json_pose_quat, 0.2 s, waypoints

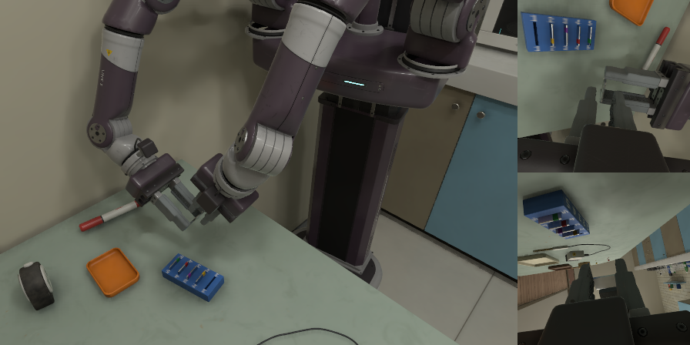R 511 -82 105, 0 82 -57, -100 0 0, 29. L 511 -44 142, 1 -57 -82, 0 -82 57, 20. Camera 863 316 614, -65 -44 -62, -56 83 0
{"right": {"position": [0.511, -0.082, 0.105], "rotation": [0.326, -0.625, 0.629, 0.328], "gripper": 0.029}, "left": {"position": [0.511, -0.044, 0.142], "rotation": [0.299, 0.954, -0.001, 0.003], "gripper": 0.020}}

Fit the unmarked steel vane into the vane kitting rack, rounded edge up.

{"right": {"position": [0.511, -0.081, 0.104], "rotation": [0.329, -0.626, 0.627, 0.328], "gripper": 0.019}, "left": {"rotation": [0.299, 0.954, -0.001, 0.004]}}
